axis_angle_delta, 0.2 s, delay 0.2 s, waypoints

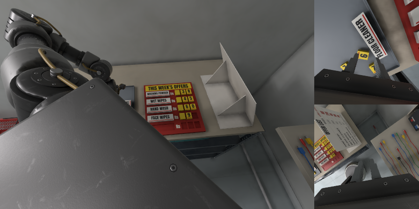R 623 -273 471, 23 19 -96, 47 -88 -6, 20. L 213 458 64, 0 0 -100, 4 -100 0, 47. Base. Head 44 58. Camera 99 49 720, 38 37 -85, 70 -72 0

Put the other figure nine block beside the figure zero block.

right position: 0.1 0.0 0.0; rotation: -0.38 0.79 -0.48 0.2
left position: -1.0 1.1 -1.9; rotation: 0.00 0.00 1.00 2.5
base: 0.0 0.0 -0.1
head: -0.1 0.0
